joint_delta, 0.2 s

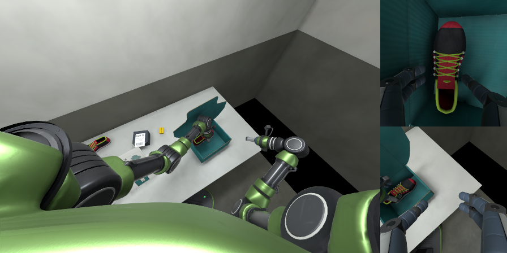R joints 30 -5 123 53 -109 66, 477 -308 1102, 53 3 -85, 7 -100 0, 59, tips 0 -39 145, 12 37 147, -12 37 146. L joints -26 22 58 22 -83 64, 560 -13 878, 31 15 -94, -68 -66 -32, 68, tips 0 43 145, 12 -42 146, -12 -42 146. Torso joints 799. Base. Camera 100 11 1788, 49 9 -87, 18 -98 0

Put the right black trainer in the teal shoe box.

R500500500500500500501t500499500i500500500m500500500 L481472622499419553501t500501500i500500500m500500500 B500500500
